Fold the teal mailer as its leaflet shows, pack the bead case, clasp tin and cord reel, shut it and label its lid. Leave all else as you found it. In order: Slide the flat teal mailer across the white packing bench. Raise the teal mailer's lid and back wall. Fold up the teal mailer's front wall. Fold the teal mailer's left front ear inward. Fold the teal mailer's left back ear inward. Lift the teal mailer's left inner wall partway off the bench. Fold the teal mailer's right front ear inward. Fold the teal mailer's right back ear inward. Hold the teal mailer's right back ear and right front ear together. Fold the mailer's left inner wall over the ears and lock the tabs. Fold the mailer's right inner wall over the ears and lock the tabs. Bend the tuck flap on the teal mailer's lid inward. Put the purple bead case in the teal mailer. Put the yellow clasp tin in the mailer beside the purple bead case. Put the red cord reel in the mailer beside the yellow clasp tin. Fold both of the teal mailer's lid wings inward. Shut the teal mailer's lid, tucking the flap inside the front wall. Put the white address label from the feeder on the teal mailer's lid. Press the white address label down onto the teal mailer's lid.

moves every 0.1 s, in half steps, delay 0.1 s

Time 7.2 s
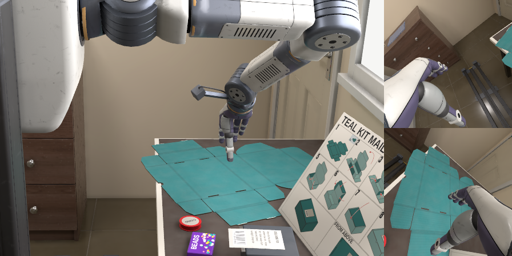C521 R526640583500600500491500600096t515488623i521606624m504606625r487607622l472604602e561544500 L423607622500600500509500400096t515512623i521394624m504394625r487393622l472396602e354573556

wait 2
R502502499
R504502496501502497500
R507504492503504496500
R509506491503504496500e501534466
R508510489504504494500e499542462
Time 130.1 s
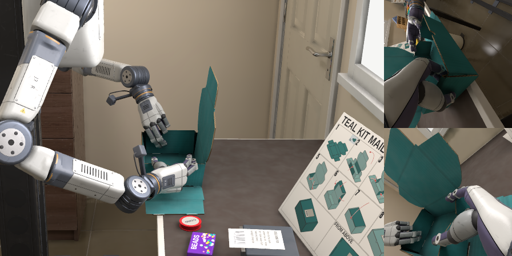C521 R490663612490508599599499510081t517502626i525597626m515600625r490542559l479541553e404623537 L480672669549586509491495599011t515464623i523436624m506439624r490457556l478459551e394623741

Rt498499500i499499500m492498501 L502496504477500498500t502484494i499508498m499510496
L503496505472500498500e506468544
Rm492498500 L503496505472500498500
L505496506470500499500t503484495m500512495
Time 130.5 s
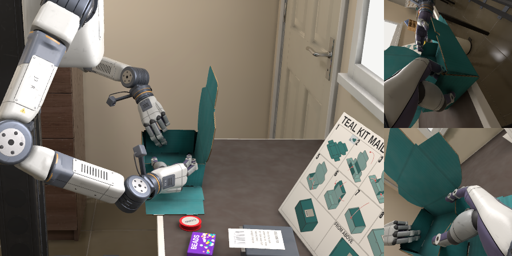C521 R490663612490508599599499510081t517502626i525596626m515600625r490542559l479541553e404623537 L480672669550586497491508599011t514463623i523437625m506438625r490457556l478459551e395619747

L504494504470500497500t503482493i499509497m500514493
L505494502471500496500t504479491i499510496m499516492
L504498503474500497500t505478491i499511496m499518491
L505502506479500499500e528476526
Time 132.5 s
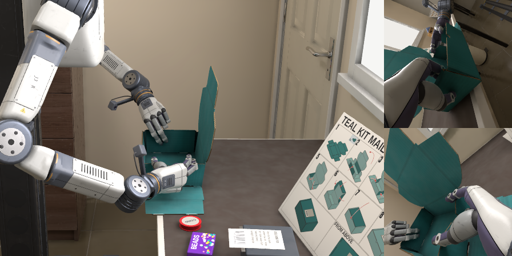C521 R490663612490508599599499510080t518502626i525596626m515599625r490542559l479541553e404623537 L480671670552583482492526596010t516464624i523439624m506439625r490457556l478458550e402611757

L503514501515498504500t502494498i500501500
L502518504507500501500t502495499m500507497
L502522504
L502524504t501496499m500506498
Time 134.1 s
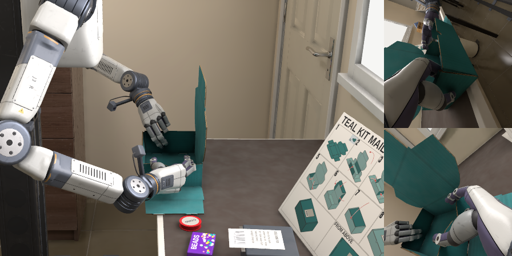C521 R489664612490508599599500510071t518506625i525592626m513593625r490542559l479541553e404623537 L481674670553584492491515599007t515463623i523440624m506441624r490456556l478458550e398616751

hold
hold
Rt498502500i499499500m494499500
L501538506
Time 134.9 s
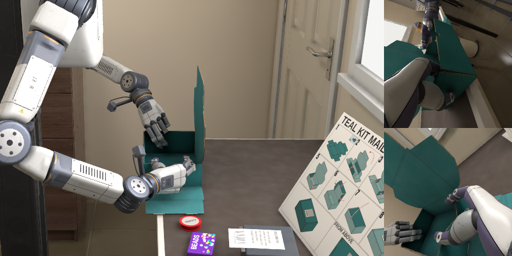C521 R490664612490508599599500510064t517510625i524588626m512590625r490542559l479541553e404623537 L481674670553584493491514599007t514462623i523440624m506441625r490456556l478458550e397616751

Rt499503499i499497499m494497500 L506504499498500501500
Rt499504500i499497500m494497500 Lm499504499
Rt499505500i500497500m494496500 L504504498
Rt499505500i500496500m494495500 L502500499500500500500i500501500
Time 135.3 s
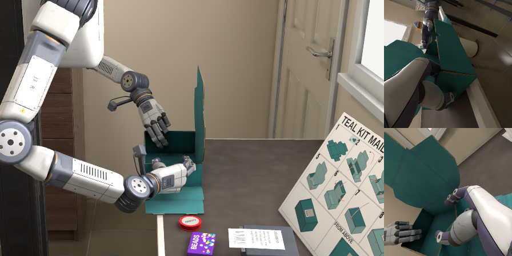C521 R490664612490508599599500510058t516513624i524585626m512588625r490542559l479541553e404623537 L481674670553584492491515599007t515462623i523440624m506441625r490457556l478458550e397616751

Lt501494498
Rt499504500i499497500m494495500
Ri499497500m494495500 Lm500505498
Lt501495499m500504498
Rt499500500m495495500r500500501 Lt500499500i500498501m500503499r500500501l501501501
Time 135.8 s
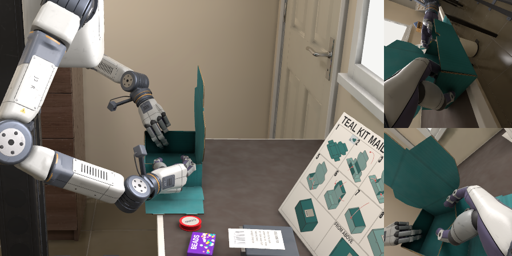C521 R490664612490508599599500510050t516518625i523580625m512585625r490542559l479541553e404623537 L481674670553584492491515599006t515462623i523441624m506441625r490457556l478458550e397616751

R502514499498500505500t499499500m496495500l500500501 Lm500502499r500501502l501501502
R502510499500502496500t499497500i500501500m496496500r500500502 Lt500499500r500501503l501501503
R502506499502502486500t499494500i500504500m496498500r500500503l501499504 L503504501m500501500r500501502l500501501
R500504504502500486500t499493500i500505500m496500500r500498506l500499503 L501516502502500504500t500499500r500500499l500500499
R500504509500500491500t497493500i500504500m497501500r500498504l500500503 L499526503503500505500t500501500m500499500
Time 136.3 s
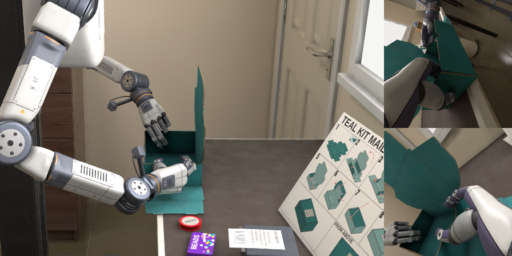C521 R490664612491508599599494509051t518516625i523580625m510584625r490542561l478540555e403624539 L481674670553584492491515599009t514463624i523439625m506441625r490458559l478459553e397616751

R500504513500500496500t496492500r500499503l500500502 L498514501504500507500t500503500i500497500m500497500
R501502515t495492499m497500500 L499498498t500499500i500501500m500499500
R502492513t494491499 L501480493504502504500t500501500i500499500m500498500
R499480503t493492499m497500501l501499501 L502464490t500506500i500497500m500495500
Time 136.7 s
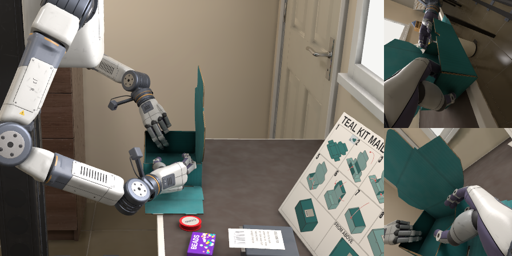C521 R490663614492508599599490509057t519512625i523584625m508585625r490540566l478540559e403626542 L481674670551586493491513599012t514466624i523437625m506439625r490458557l478459551e398616750

R497472481 L501446488504500500500t501508500i500495500m500494500r500500503l500500501
R495472458t499500500m500500501 L501438488r500501504l501501505
R494478434t502503501m501500500e490470462 L507434479501498511500t501506500i500495500m500495500r500501503l501502505e514524480
R492484421499498498500t503504501e489474468 L515444468502496521500t500505500i500495500m500495500r500502504l501502504
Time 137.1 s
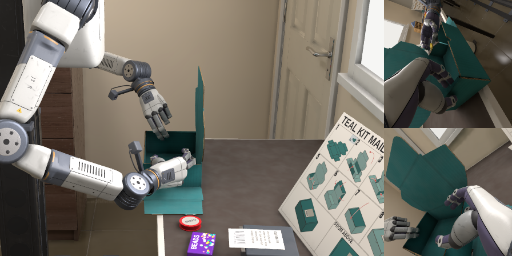C521 R490659611492508599599490509064t512505624i523584625m505585626r490540566l479539559e401623538 L481664668550586495491510599024t515473624i523434625m506433625r490458560l478459553e398618749

R492488417495496485500t502503500e490482480 L524468448502494535500r500502504l500501503
R491494422490494471500e496490491 L530496438502492546500t500503500i501497500m500497500
R493498436486490458500e506498495 L533524444502494546500r500500502l500500502
R493502450483488452500 L532544460502496541500
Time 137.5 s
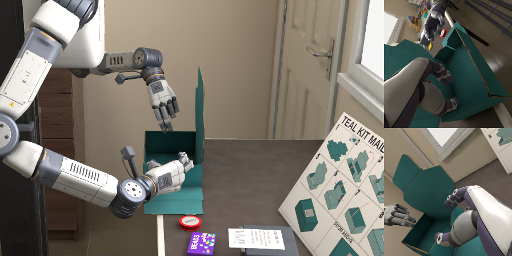C521 R488656593490515598596477513060t515509624i523584625m506585626r490540566l479539559e400618533 L486657657526597498484506599034t515478624i524428625m506428625r490461564l478461558e416632733

R494502461482488451500 L526554480500498531500r500499501
R494502465482488449500 L523554493499500521500
R492504466482488449500 L517556498498500514500r500500501
R492504466482488449500 L519554497499500512500
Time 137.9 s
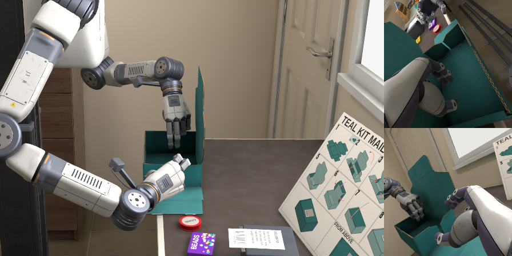C521 R487657585490529595584451524060t515509624i523584625m506585626r490540566l479539559e402620533 L490667653507600499483503598036t515478624i524428625m506427625r490460565l478461559e423634728

R491504464481488452500e514500493 L520544499500500509500
R493504463481490452500e514496488 L521534501501500506500
R491504464482488449500 L516524501499500503500
R490504467482488449500 L514520502t500502500i500498500m500498500
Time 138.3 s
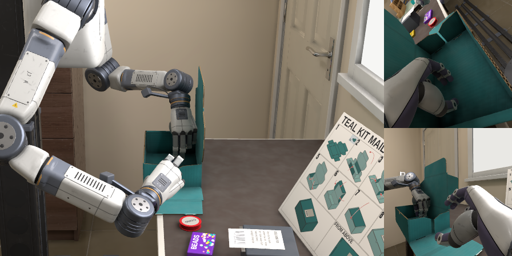C521 R485658577496544590560429538060t515509624i523584625m506585626r490540566l479539559e404620533 L493676653500600498483502598036t515478624i524428625m506427625r490460566l479461559e427635726

R489508465482488449500 L508516503
R488516466482488451500 L503516501
R482536473484490454500 L500516500t499502500
R478556482488492461500 Lt499502501
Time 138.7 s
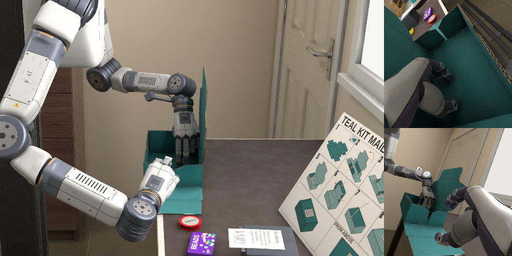C521 R483660570507555583528419551060t515509624i523584625m506585626r490540566l479539559e406620532 L495679653500600498483502598039t516480624i524426625m506426625r490460566l479461559e428635725

R473576495495494476500e516518514
R476580505
R485554510502500499500
R494522505
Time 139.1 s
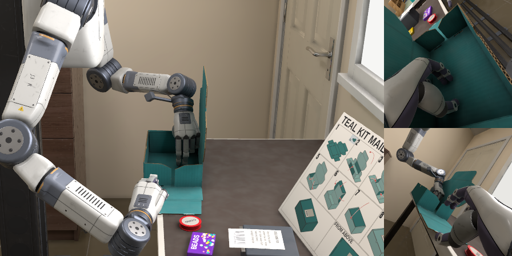C521 R478674568515557581510418556060t515509624i523584625m506585626r490540566l479539559e409624535 L495679653500600499482501598039t516480624i524426625m506425625r490460566l479461559e428635725

hold
Lt498502501
hold
hold
hold
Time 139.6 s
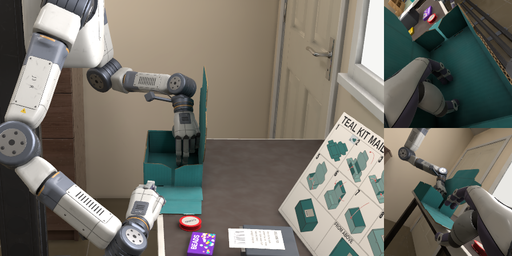C521 R477677569515556581510417555060t515509624i523584625m506585626r490540566l479539559e410625536 L495678653500600499482501598039t516480625i524426625m506425625r490460566l479461559e428635725

R503500501
hold
Lt497503500
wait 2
R506506530500504500500
R510508557500506500500
R509490560 Lt497502501
R509464540498496501500
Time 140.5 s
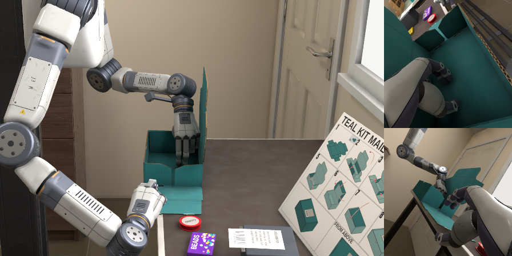C521 R478678574517556581511417555060t515509624i523584625m506585626r490540566l479539559e408626539 L495679653500600499482501598040t515481624i524426625m506425625r490460566l479461559e428635725

R509444527496490502500
R510434524496486502500e490480476
R513432531496486502500e499484476
R514436542498484501500e506490481
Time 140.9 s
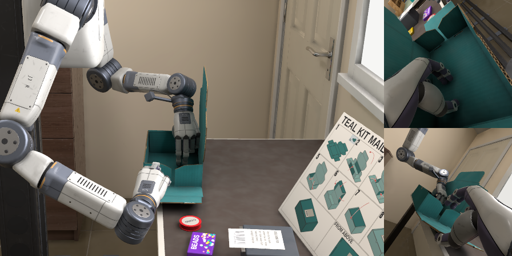C521 R480668581512558580509419558061t515508624i523584625m506585626r490540566l479539559e405624538 L495678653500600499482501598040t515481625i524426625m506425625r490460566l479461559e428635725

R518442549497484499500e513496487
R520444555497484499500t500502501
R520450559496484500500t500503501 Lt497503500
R518456563496486502500
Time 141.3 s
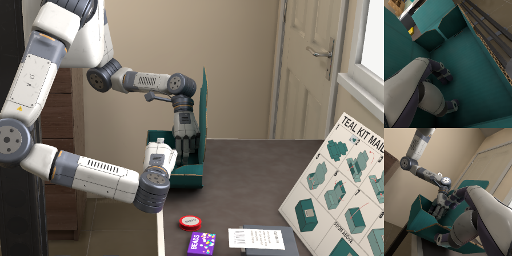C521 R482655590503560580502420560062t515507624i523584625m506585626r490540566l479539559e408623534 L495678653500600499482501598040t515481625i524426625m506425625r490460566l479461559e428635725

R515464566496492502500t499504500
R514470569497498499500
R508482565497500499500 Lt496502500
R504490549
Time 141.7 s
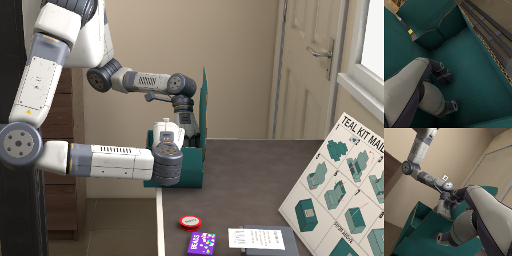C521 R485647605497563578498422563060t516509625i523584625m506585626r490540566l479539559e413626536 L495678653500600499482501598040t515481624i524426625m506425625r490460566l479461559e428635725

R504502498
R503514447503500501500t499501500m500499500
R497528426504504500500t500505499i500497500m500497499r500500499l500500499 Lt496503501
R490534429506506499500t500506499i500496500m500496499r500500498l500501498
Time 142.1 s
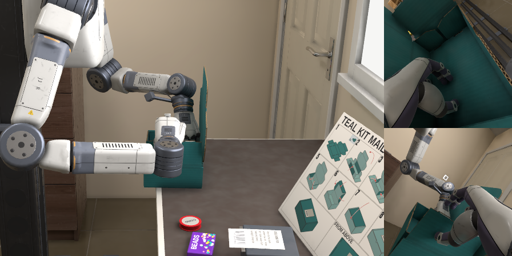C521 R485647605497563578498422563059t515510625i523584625m506585626r490540566l479539559e413625536 L495679653500600499482501598040t515480624i524426625m506425625r490460566l479461559e428635725

R487524433504508500500t501507500i500496500m500496500r500500497e477482485
R491508431503506501500t500507500i500495500m500495500l500501498
R498486428t500508499i500495499m500494499r500500497l500500498
R505478428t500506499i500495499m500495499r500500497l500500498
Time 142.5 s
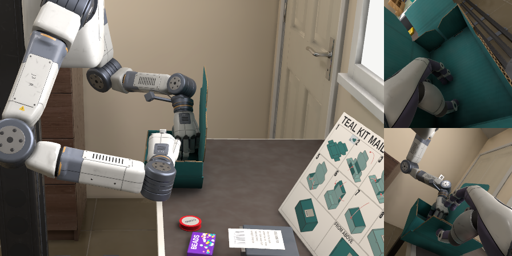C521 R483651590501560580501420560047t515517624i523579625m506580625r490540563l479540557e409622533 L495678653500600499482501598040t515480624i524426625m506425625r490460566l479461559e428635725

R514504433498498501500t500497500i500501500m500500501r500500502l500500502 L500516504
R520540441498496501500i500501501r500500502l500500502
R525562447498494501500r500500502
R527568451t500499501m501500500r500500502l500500501 Lt497503500
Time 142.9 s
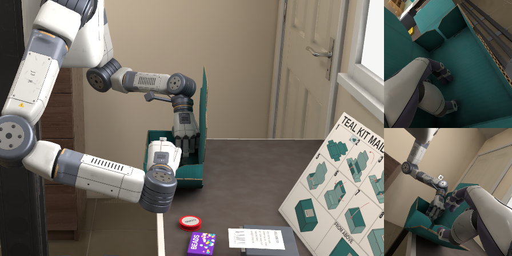C521 R484652576500561580501420561044t515518624i523577625m506577626r490540564l478540558e412620529 L495678653500600499482501598040t515480625i524426625m506425625r490460566l479461559e428635725

R527570455498496501500
R524570463497496499500l501500501
R516556497497496499500e542512508
R507538532
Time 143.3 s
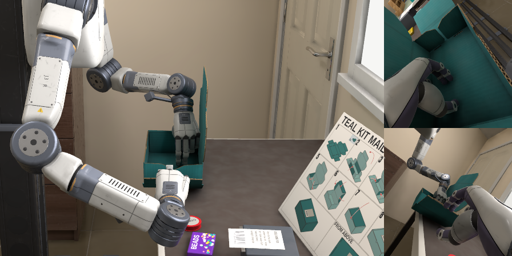C521 R490668566498561579498421561045t515517625i523577626m507577626r490540565l479540559e426624531 L495679653500600499482501598040t515481624i524426625m506425625r490460566l479461559e428635725

R501506547l500499501
R501476542498500501500
R501460538 Lt497503501
R500456540
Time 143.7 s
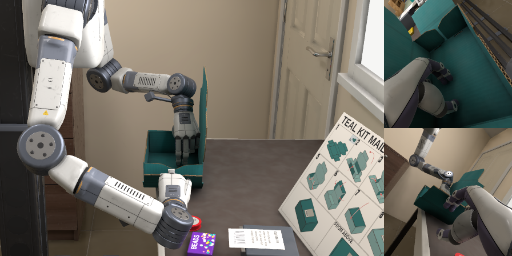C521 R490669574497562579498421562044t515517625i523576626m507577626r490540566l479539559e425625532 L495679653500600499482501598040t515481624i524426625m506425625r490460566l479461559e428636725

R502458544
R502462548m499500500
R501468551
R500472554
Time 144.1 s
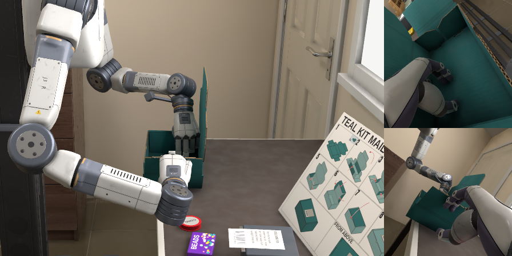C521 R490660583497562578498422562044t515517625i523577626m507576625r490540566l478539560e420624532 L495678653500600499482501598040t515481625i524426625m506425625r490460566l479461559e428636725

R501476555
R501480557e494504510
R502484559
R501488555
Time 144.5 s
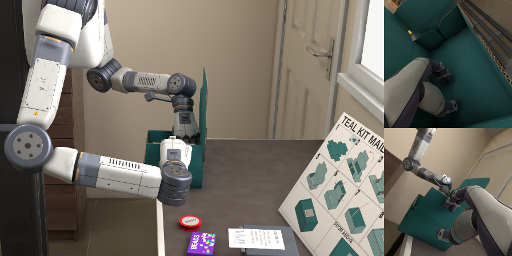C521 R489655594497562579498421562044t515517625i523577626m506576625r490540566l478539560e418626535 L495678653500600499482501598040t515480625i524426625m506425625r490460566l479461559e428635725

R500494536
hold
Ri501501500
R503500501 Lt497504500
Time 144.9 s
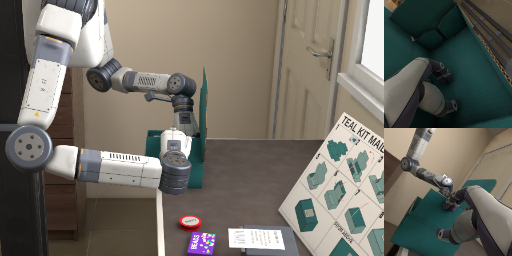C521 R489653601497562579498421562044t515517625i523575626m506576625r490540566l478539560e417627537 L495678653500600499482501598040t515480625i524426625m506425625r490460566l479461559e428635725

hold
R498502510497506495500t500498500i500504500m500502500 L500516504498502496500
R490502521493516486500i500505500 L502516504498504492500
R486502529488522481500t500495500i500508500m500505500 L503514505498504487500
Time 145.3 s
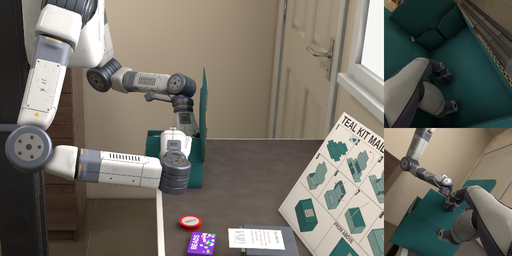C521 R489653602499562578498422562044t515517625i524576625m506577625r490540566l478539560e416627537 L495678653501600499483501598040t515481624i524426625m506425625r490460566l479461559e428635725

R488504535484518486500i500507500 L503516505498506487500
R494510538482510491500t500494500i500509500m500505500 L505516506497506486500
R500518540479506495500i500508500 L509516505499506485500t494502500
R500524536477506494500t500495500i501510499m500505500 L507516505499504489500t492502500
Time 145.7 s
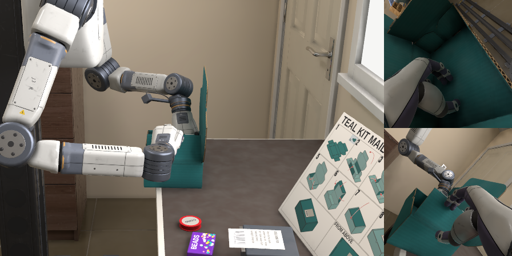C521 R487655609515570570498430571057t515511625i523584625m506583625r490540566l478539560e406626540 L496678653510599499486503599041t519481624i524426625m506425625r490460566l479461559e426635726

R499528530471508490500i501509499 Lt490502500
R499528525467508487500t500497500m500503500 Lt495501500
R497528521464508486500 Lt500495500i499503500m500502500r500500499
R500530518466508485500t500501500i500497501m500498500 Lt502492499i499504499m500504499r500500497l501500497
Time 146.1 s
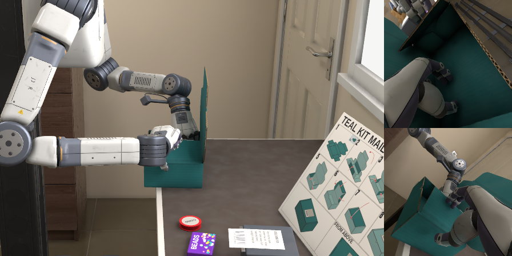C521 R486659613523580556497443582067t515507625i524592625m506587625r490540566l478539560e404625540 L497678653514599499487503599041t513482624i524426625m506425625r490460566l479461559e426635726

R500528513469506486500t500509499i499491501m500495499r500501499l500501499
R500526509473506486500t501517499i499487501m500491499r500500497l501500497 Li500502500r500500497
R499522503479504488500t502526496i499483500m500487498r500500497l501500497 Lt501496500m500499500r500500497l500500497
R500522500481504489500t502524496i499484499m500489498r500500497l501501497 Lt501502501i500496501m500496501r500500502l500500503
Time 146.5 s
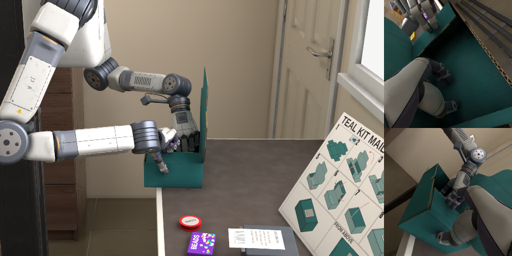C521 R486665616533587536497463593056t515514624i523588625m506582625r490540564l479539558e402625541 L497678654514599499487502599035t514479623i523429624m506429624r490460563l479461556e426635727

R501522502482502491500r500500497l501501497 Lr500499504l500499504
R500520504482502491500t503520496i500487498m500491499r500500497 Lt501501501i501494501m500498501
R500520504485502492500t503511498i500491499m500495500r500500497l500500498 L501516502497500499500i501495501r500500502l500500501
R500520504488502493500r500501497l500500498
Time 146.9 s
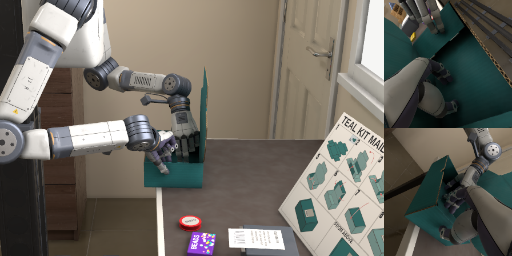C521 R486668614542588523497476597034t513525623i523576625m506571623r490540560l479540555e399624543 L497678653514599499488502599040t514482624i523427625m506426625r490459566l479461559e426635727

R501518502490500494500t504505500i500499500m500501501l500500498
R500518500491500495500t505508499i500499500m500500501r500501498l500501498 Lt501500501i500497500
R501518497493500495500t505511499i500496500m500497500
R501516497493500495500t504519496i500490499m500492498r499501499
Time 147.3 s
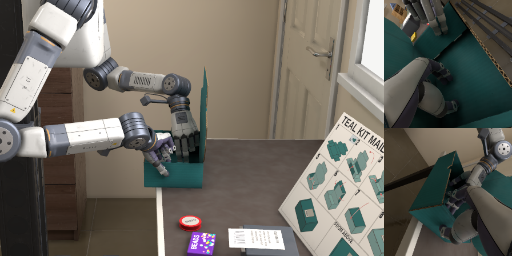C521 R486670614547587515497484599029t514526623i523572625m506569624r490541557l479540552e396624544 L497678653515599499487503599041t515481624i524425626m506426626r490460566l479461559e426635727

R500514496492500497500t504520494i499489498m500491497l500501499 Li500501500
R501512497494500501500t504521492i499489497m500491496r499502499 Li500502500
R502510499494500501500t505517494i499493498m500493497 Li500502500
R501508497t505517494i499493498m500493497 Lt501499500
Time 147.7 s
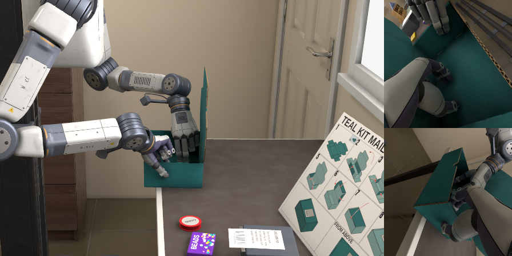C521 R486671612550586510497490599016t513534621i523566624m506564623r490542556l478542551e395624545 L497678653515599499487502599041t515481625i524424626m506426626r490460566l479461559e426635727

R500508496t506520493i499488497m499488496 Li500501500
R501508493499500503500t506521492m499487496
R503506492i499487497
R501508493490500503500m500486495 Li500501500
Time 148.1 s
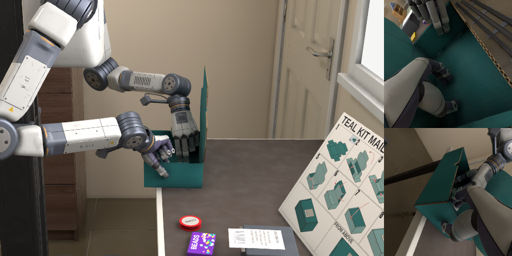C521 R486671611550586509497491600014t514535622i523566624m506564623r490543556l478542551e395624545 L497678653515599499487503599041t515481624i524425626m506426626r490460566l479461559e426635727

R501512497476498501500
R502514499471500501500
R502514495 Li500502500
Lt501500501
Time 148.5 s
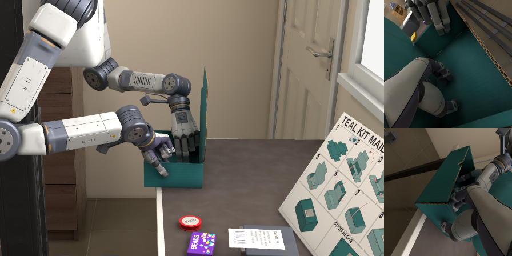C521 R486671612551586500496502600015t515534622i523565625m506563623r490543556l478542551e395626549 L497678653515599499487503599040t515481624i524425626m506426626r490460566l479461559e426635727

R501514488506500504500
R503512487518500505500e500488473
R502510486524500504500e500482464
R502508486526500503500e503480461 Li500499500
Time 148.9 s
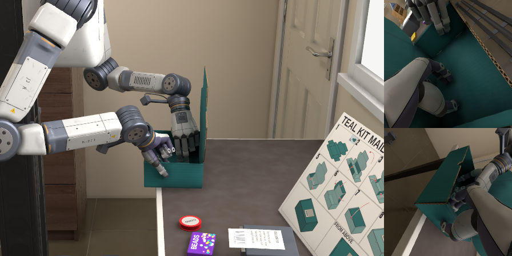C521 R486671612550586506497495600015t515535622i523565625m506563624r490543556l478542551e395624545 L497678653515599499487503599039t515480625i524427626m506426626r490460566l479461559e426635727

R503506487528500502500e505480460
R501504488529500504500t505519493i499486496m499485493
R501502488529500504500
R503500487528502502500 Lt501501500
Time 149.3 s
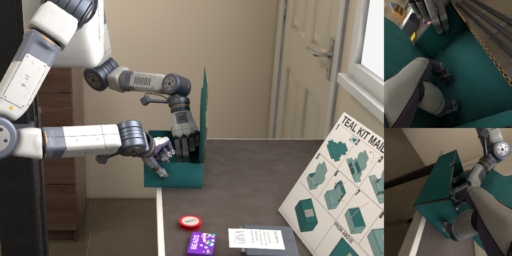C521 R486671611549584523496475597013t514537621i524566625m506565625r490543556l478542551e397620538 L497678653515599499487503599040t515480625i524426626m506426626r490460566l479461559e426635727

R503498487528502502500
R502496490528502502500t506516494i497486495m499482491
R503496492520500499500
hold
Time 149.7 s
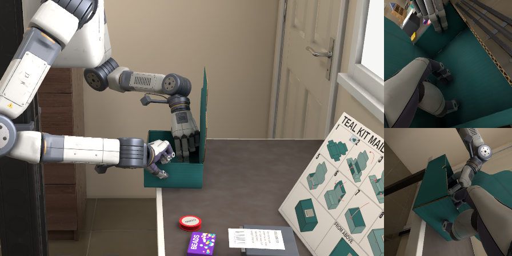C521 R486671610548580536497460592013t513537622i524565625m507565625r490543556l478542551e396619536 L497678653515599499487503599039t515480624i524425626m506426626r490460566l479461559e426635727

hold
R504496496503502501500
hold
Li499501500
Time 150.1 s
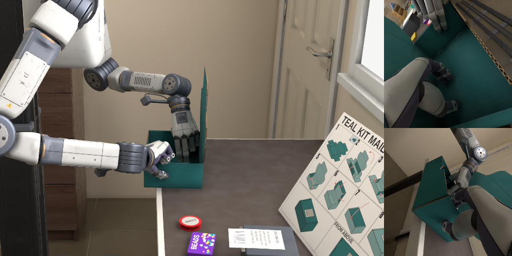C521 R486671610548578539497457590013t513537622i523565625m507565625r490543556l478542551e396620537 L497678653515599499487503599039t515480624i524425626m506426626r490460566l479461559e426635727

R503498496498500501500t508516494i498488496m498481490 Lt500503501
R503498501491500500500
R503498505486500498500t508513495i499489496m498482490
R504500507484500499500t508512496i499491497m499483491
